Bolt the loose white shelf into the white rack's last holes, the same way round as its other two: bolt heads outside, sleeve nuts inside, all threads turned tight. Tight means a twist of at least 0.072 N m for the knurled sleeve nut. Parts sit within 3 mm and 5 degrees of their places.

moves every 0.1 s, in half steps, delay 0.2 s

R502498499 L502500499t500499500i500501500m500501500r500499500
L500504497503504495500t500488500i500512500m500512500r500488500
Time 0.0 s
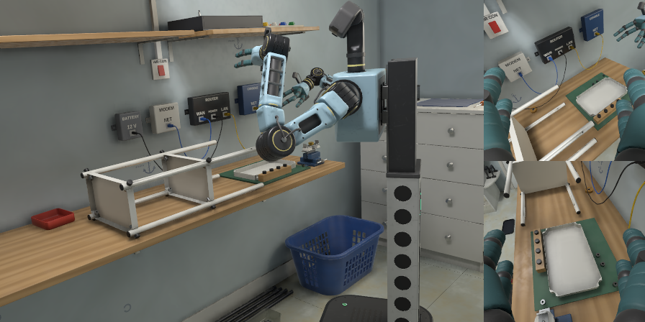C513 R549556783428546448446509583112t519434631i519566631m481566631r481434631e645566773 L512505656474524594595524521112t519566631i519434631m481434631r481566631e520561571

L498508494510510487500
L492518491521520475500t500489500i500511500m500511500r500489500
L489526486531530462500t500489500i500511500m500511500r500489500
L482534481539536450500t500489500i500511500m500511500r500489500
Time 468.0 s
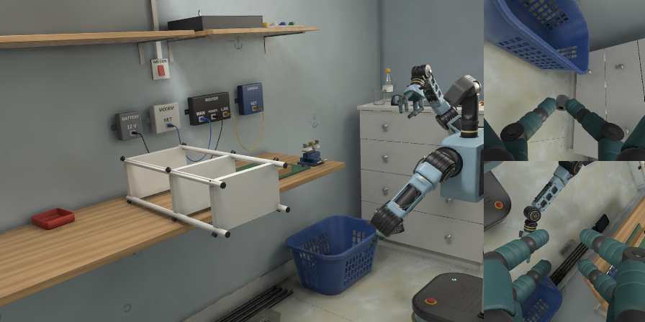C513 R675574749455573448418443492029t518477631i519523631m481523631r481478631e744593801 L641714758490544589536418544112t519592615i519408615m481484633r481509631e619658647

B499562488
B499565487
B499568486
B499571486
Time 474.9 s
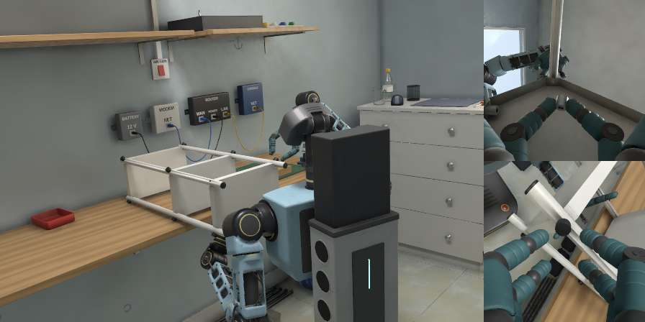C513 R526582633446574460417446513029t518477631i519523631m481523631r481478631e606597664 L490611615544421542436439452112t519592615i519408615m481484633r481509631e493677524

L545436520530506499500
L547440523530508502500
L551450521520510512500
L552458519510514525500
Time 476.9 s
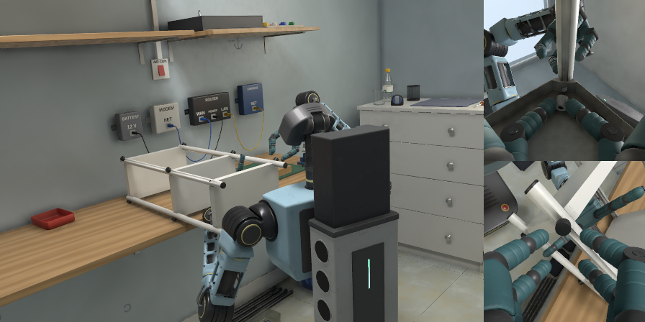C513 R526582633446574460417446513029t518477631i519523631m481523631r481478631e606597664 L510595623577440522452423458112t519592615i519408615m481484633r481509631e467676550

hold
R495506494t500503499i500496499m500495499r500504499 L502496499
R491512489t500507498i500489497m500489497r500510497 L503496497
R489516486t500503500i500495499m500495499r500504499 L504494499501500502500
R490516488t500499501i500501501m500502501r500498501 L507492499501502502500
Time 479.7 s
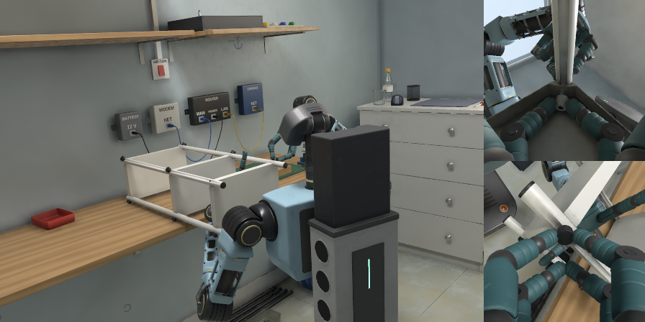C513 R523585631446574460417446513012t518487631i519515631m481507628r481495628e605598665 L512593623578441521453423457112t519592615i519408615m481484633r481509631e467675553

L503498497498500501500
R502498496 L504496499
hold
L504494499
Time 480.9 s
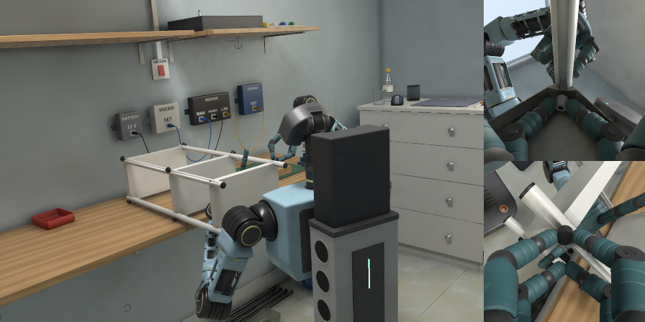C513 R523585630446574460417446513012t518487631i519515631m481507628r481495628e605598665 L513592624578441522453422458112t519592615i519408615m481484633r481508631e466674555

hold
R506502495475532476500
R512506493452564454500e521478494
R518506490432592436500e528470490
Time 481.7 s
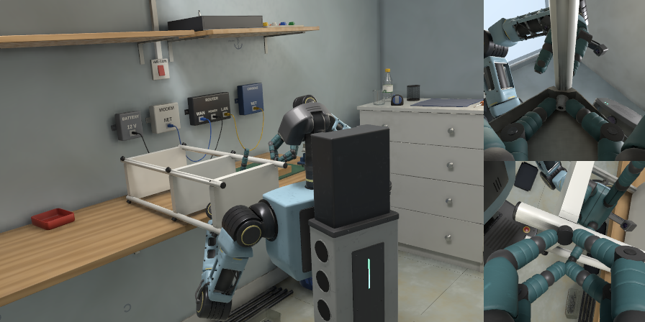C513 R526586629452576457428493569012t518487631i519515631m481507628r481495628e609594663 L513591624578441522453422458112t519592615i519408615m481484633r481508631e466674555

R509494480419610424500
R505490478419610424500
R501486479421610425500e523470484
R498484481421610425500e526468481
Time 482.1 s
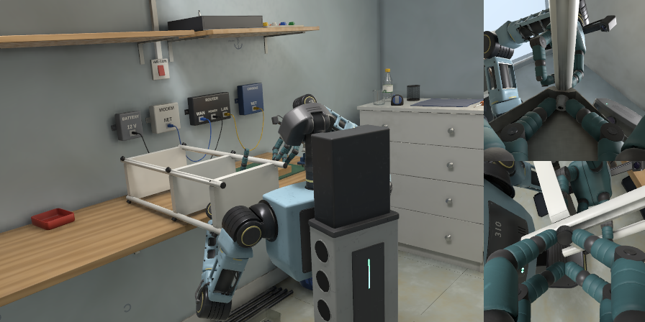C513 R527586626455575452476541588012t518487631i519514631m481507628r481495628e613589661 L513591624578441522453422458112t519592615i519408615m481484633r481508631e466674555

R494484484421612425500
R491484486421612425500
R488484489419612427500
R485484491419610427500 L502498499
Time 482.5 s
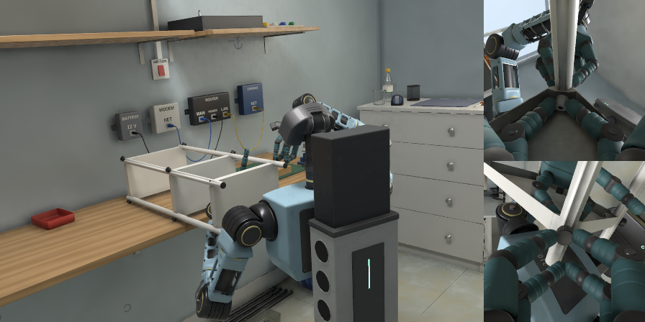C513 R527583623454571447552570549012t518487631i519514631m481507628r481495628e617584658 L513591624578441522453422458112t519592615i519408615m481484633r481508631e466674555

R483486496419610427500e521470478
R483488501421610425500e518466475
R481490505421610425500e518466475
R482492510421610425500e517468473
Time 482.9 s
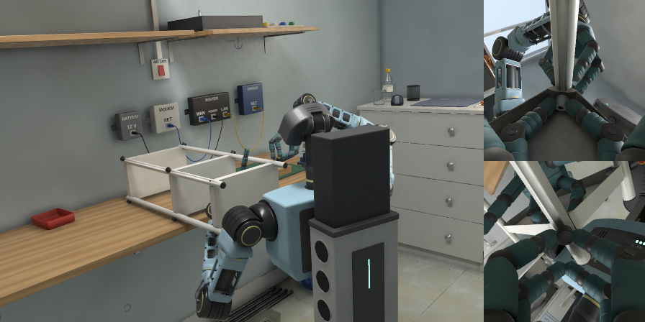C513 R524581622449567445584554488012t518487631i519514631m481507628r481495628e620580655 L513591624578441522453422458112t519592615i519408615m481484633r481508631e466674555

R482494512421610425500e516466472
R486500514421610425500
R487502516421610425500
R491506518421612425500
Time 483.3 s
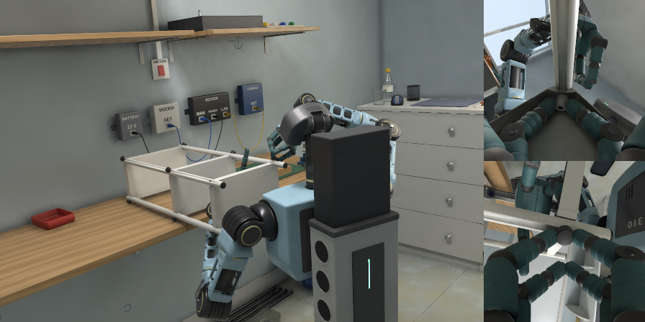C513 R522580624444565449569503428012t518487631i519514631m481507628r481495628e622575650 L514591624578441522453422458112t519592615i519408615m481484633r481508631e466674555

R494508518421612425500
R498510517421612425500
R503512516421612425500e510462461
R507514512421612425500e508468465
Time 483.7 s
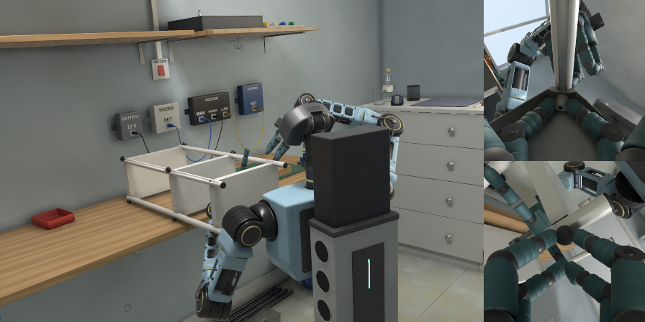C513 R520581628441567455501445416012t518487631i519514631m481507628r481495628e624570646 L513591624578441522453422458112t519592615i519408615m481484633r481508631e466674555

R510514510421610425500e504472471
R514514507421610425500
R514514504425606430500
R511510501444578448500
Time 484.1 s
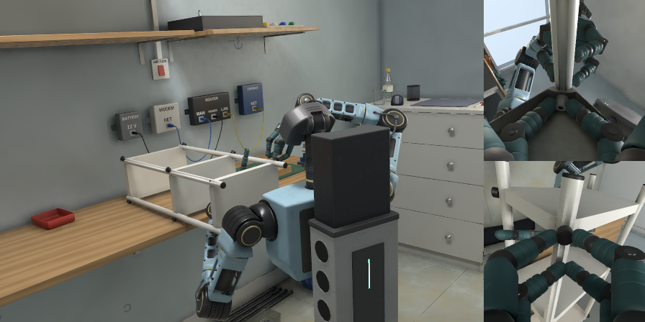C513 R521584630444572459438430463012t518487631i519514631m481507628r481495628e625565641 L514591624578441522453422458112t519592615i519408615m481484633r481508631e466674555

R507506499467548470500
hold
R502500499
hold
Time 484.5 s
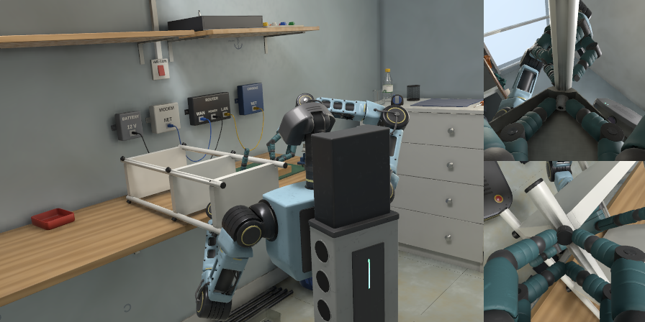C513 R523585630446574460418443505012t518487631i519514631m481507628r481495628e625563637 L513591624578441522453422458112t519592615i519408615m481484633r481508631e466674555

hold
R502498499
R503496500
R504494502 L500500497
R504494502
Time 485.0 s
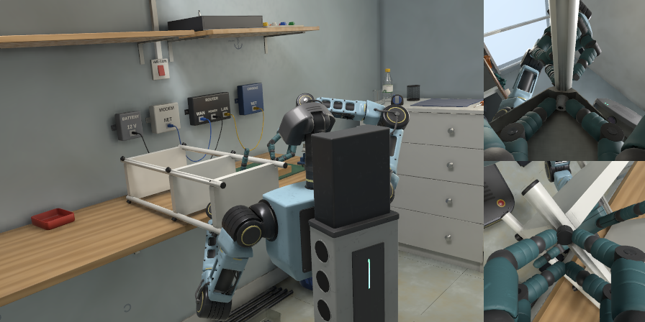C513 R523585630446574460418443506012t518487631i519514631m481507628r481495628e625563637 L513591624578441522453422458112t519592615i519408615m481484633r481508631e466674555

hold
hold
hold
R499502496 L499502496
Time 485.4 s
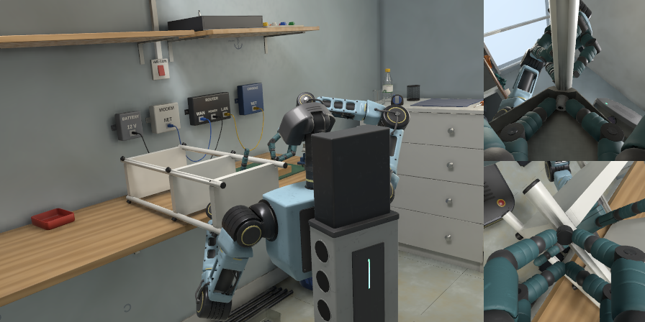C513 R523584631446574460418443505012t518487631i519514631m481507628r481495628e625563637 L513591624578441522453422458112t519592615i519408615m481484633r481508631e466674555

R496502495503494503500
R492500494522468521500 L496506495
R488494495545436543500 L495506494
R486488493565410560500 L495508494
R487484490574396571500 L496508493
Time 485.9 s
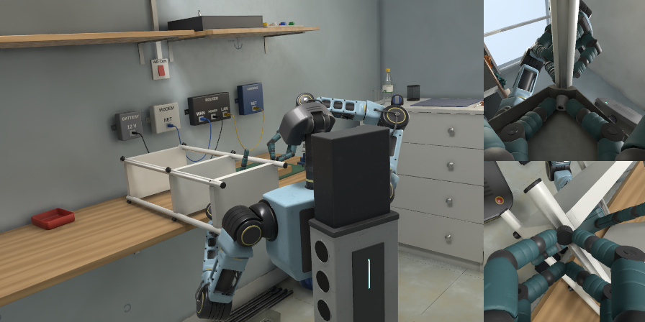C513 R522585630445573460423437490012t518487631i519514631m481507628r481495628e625564639 L513592623578441522453422458112t519592615i519408615m481484633r481508631e466674554

R490482488579392575500e494534536 L496506493
R493484485579390575500e492534535 L496504493
R498484481581390576500e491534533
R501486479579390575500e488534533
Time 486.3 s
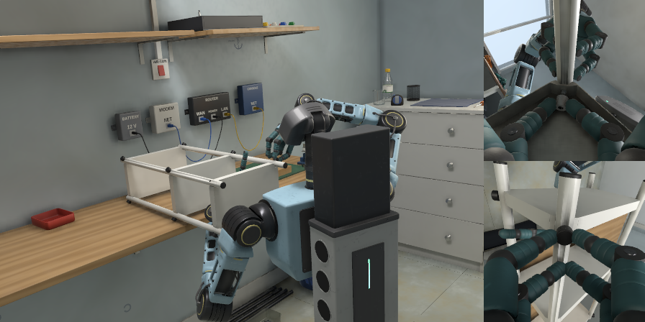C513 R520582629442569457472433431012t518487631i519514631m481507628r481495628e624569645 L512593623578441522453422458112t519592615i519408615m481484633r481508631e466675552

R503488479579390575500
R508492478579390575500
R512494480579390575500
R515498480578390576500
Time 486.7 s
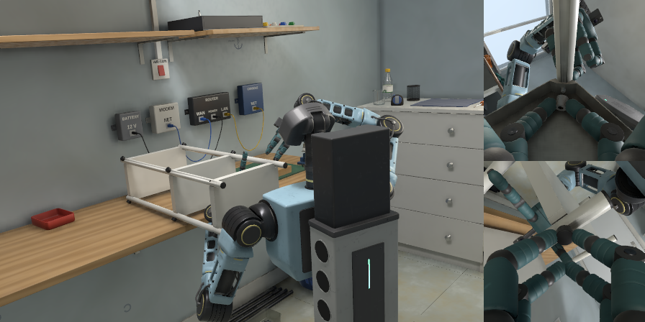C513 R520580626442566452540471413012t518487631i519514631m481507628r481495628e622574650 L512593622578441522453422458112t519592615i519408615m481484633r481508631e466675552

R517500483578390576500
R519504485581390576500e483530524
R520508489581390576500e484528521
R519510492581390576500
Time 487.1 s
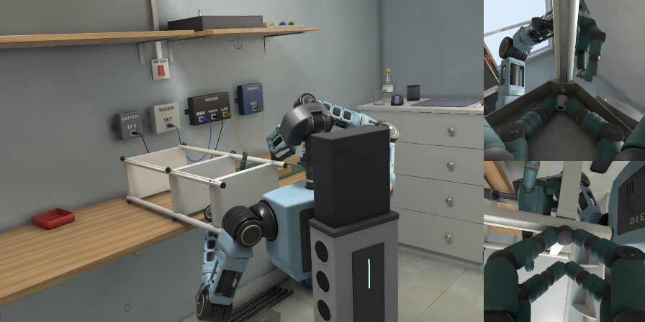C513 R523580623447565446584534458012t518487631i519514631m481507628r481495628e620580655 L512593622578441522453422458112t519592615i519408615m481484633r481508631e466675552

R519512498579390575500
R517514502579390575500
R515514506579390575500
R512516508581390576500e478528518
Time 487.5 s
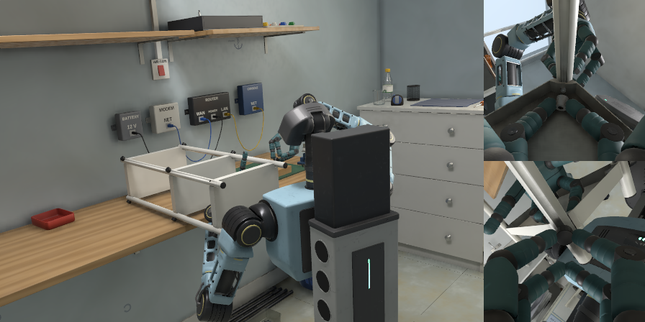C513 R526582623452569446567569528012t518487631i519514631m481507628r481495628e617584658 L512593622578441522453422458112t519592615i519408615m481484633r481508631e466675552

R509516511581390576500
R506514513582390575500
R503512516582390575500
R497510518581390573500
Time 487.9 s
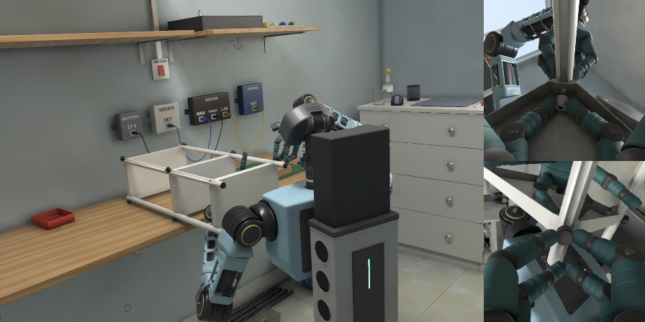C513 R527585624454573449515563576012t518487631i519514631m481507628r481495628e614589661 L512593622578441522453422458112t519592615i519408615m481484633r481508631e466675552

R494508518579390575500e475528513
R488504517579390575500
R487502516581390576500
R485498513582390575500
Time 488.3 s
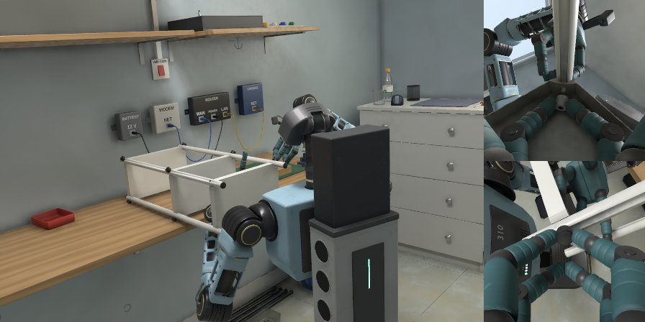C513 R527586628453576455442511581012t518487631i519514631m481507628r481495628e610594663 L512593622578441522453422458112t519592615i519408615m481484633r481508631e466675552

R483496511582390575500
R482492507578396570500
R485494504556422552500
R493496501534454532500
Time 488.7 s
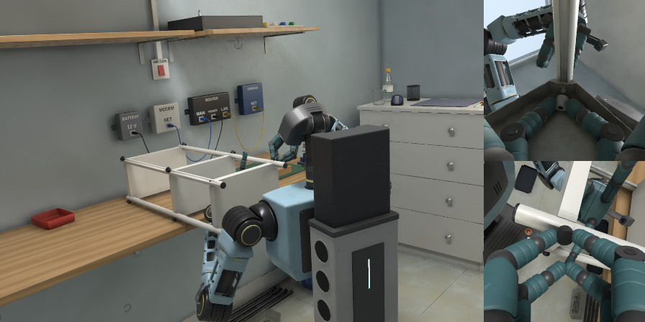C513 R524586630448575459415457530012t518487631i519514631m481507628r481495628e605599665 L512593622578441522453422458112t519592615i519408615m481484633r481508631e466675552

R497498500
hold
hold
hold
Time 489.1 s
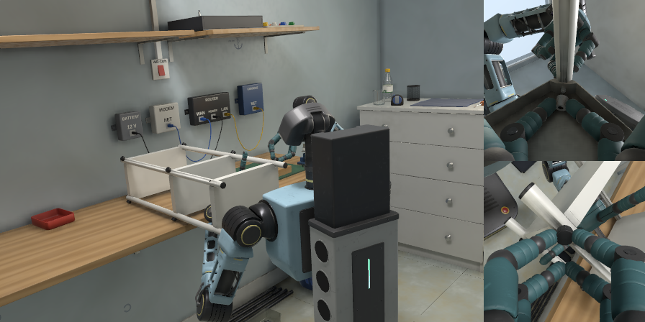C513 R523585630446574460416447514012t518487631i519514631m481507628r481495628e602601665 L512593622578441522453422458112t519592615i519408615m481484633r481508631e466675552

hold
L501498502
L503496503
L504494505
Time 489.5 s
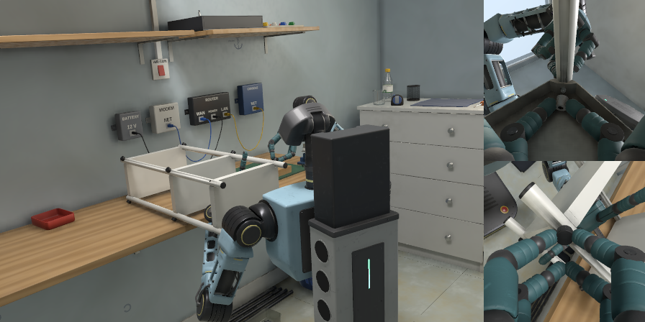C513 R523585630446574460416447513012t518487631i519514631m481507628r481495628e602601665 L512593623578441522453422458112t519592615i519408615m481484633r481508631e466675552

L505492503
hold
L504494502
L504494502
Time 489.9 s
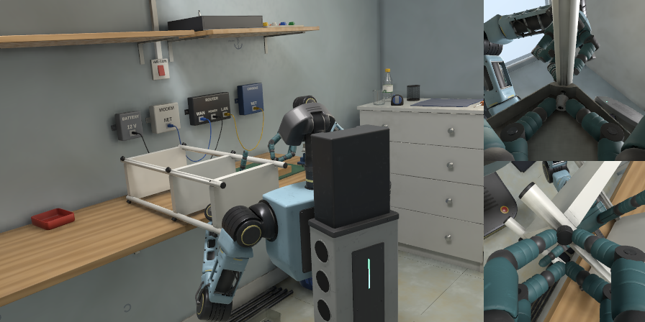C513 R523585630446574460416447514012t518487631i519514631m481507628r481495628e602601665 L513593623578441522453422458112t519592615i519408615m481484633r481508631e466675554

hold
hold
L502498499
hold
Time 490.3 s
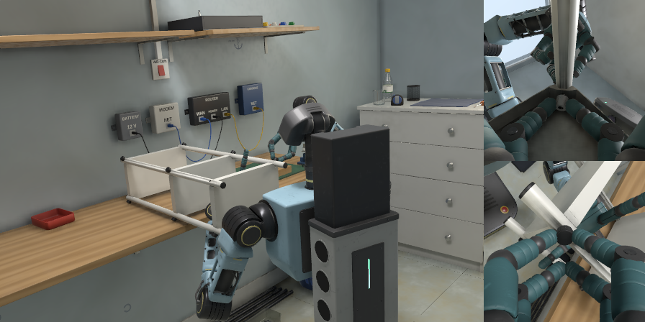C513 R523585630446574460416447514012t518487631i519514631m481507628r481495628e602601665 L513592624578441522453422458112t519592615i519408615m481484633r481508631e466674554

hold
L502498499
L503496500
hold
L503496500
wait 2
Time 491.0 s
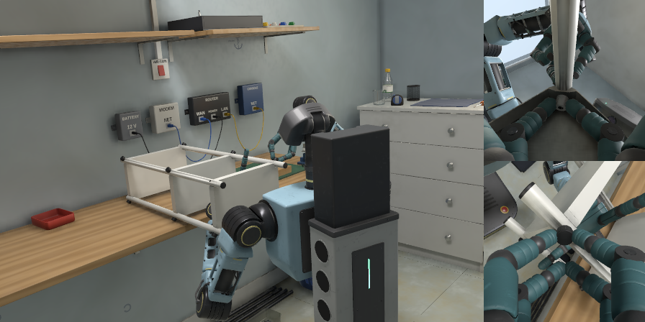C513 R523585630446574460416447514012t518487631i519514631m481507628r481495628e602601665 L513592624578441522453422458112t519592615i519408615m481484633r481508631e466674555

hold
Rt500510496i499484493m500493496r500507496 L499502496
Rt500503499i500495498m500498499r500502499 L496506495
Rt500499500i500501500m500501500r500499500 L491510492
R502498499t500497500i500503500m500503500r500497500 L484514490502500499500
R503496500t500495500i500505500m500505500r500495500 L471518487506496485500
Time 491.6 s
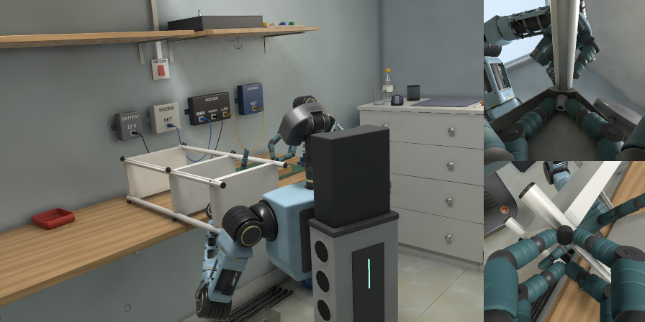C513 R523585630446574460416447514013t518486631i519515631m481507628r481494628e602601665 L513592624578441522453422458112t519592615i519408615m481484633r481508631e466675554

R505492503t500491500i500508500m500510502r500488502 L462518485512492470500
R511486507t500493500i500505500m500511503r500487503 L450516484518486452500
R516478510t500497500m500509503e507484496 L446514482520482442500
R522470518m500506502r500493502 L440524477512480446500
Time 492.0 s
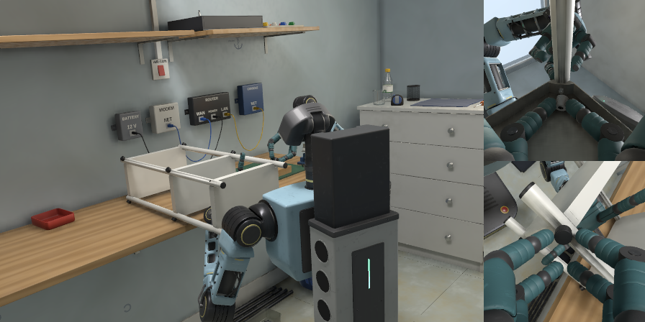C513 R524585631446574459416447514028t518478631i519522631m481516629r481485630e603600665 L507595622570431521446430453112t519592615i519408615m481484633r481508631e474678549

R525466521m500504501 L436538472499480454500
R521472516 L430562465482482471500
L428580463467486485500
Rr500499500 L442598470462492495500
